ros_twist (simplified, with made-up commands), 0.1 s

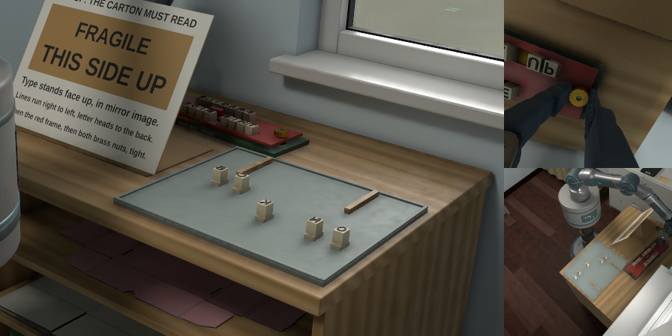R 641 390 38, -1 0 -100, -30 95 0, 29. Base. Camera -241 -1151 576, 56 74 -37, 81 -58 6

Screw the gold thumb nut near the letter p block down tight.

twist: {linear: {x: 0.023, y: 0.004, z: 0.003}, angular: {x: -0.02, y: 0.00, z: -1.66}}
gripper: {position: 0.019}
cmd_vel: {linear: {x: -0.001, y: 0.001}, angular: {z: 0.01}}
